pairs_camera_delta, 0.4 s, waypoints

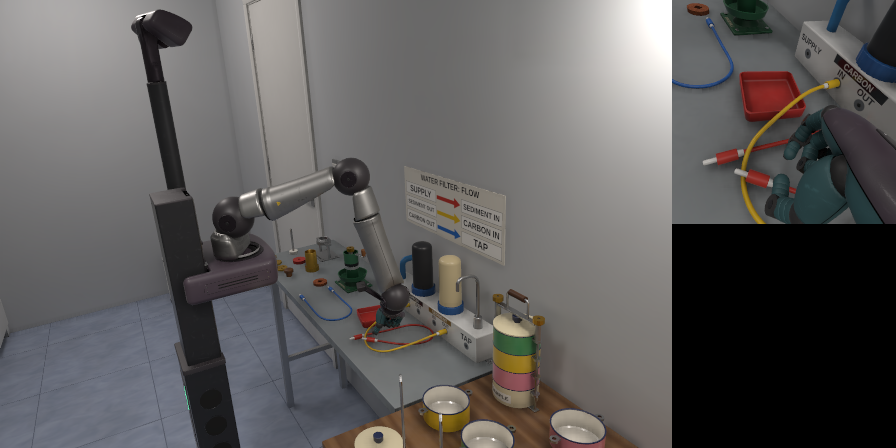R 129 329 1609, -30 84 45, 37 -33 87, 8, tips 18 31 106, 18 63 107, 6 43 73, -10 40 65, -21 39 59. Base. Camera 1701, -9 -94 -32

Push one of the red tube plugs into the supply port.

position x=-2 y=+42 z=+16 rotation rx=+0.0 ry=-4.6 rz=+0.0 grip=-6 thumb thumb_x=+0 thumb_y=+2 thumb_z=-1 index index_x=+0 index_y=-2 index_z=-1 middle middle_x=+0 middle_y=+0 middle_z=+0 ring ring_x=+0 ring_y=+0 ring_z=+0 little little_x=+0 little_y=+0 little_z=+0 | base forward=+0 left=+0 turn_left=+0.0
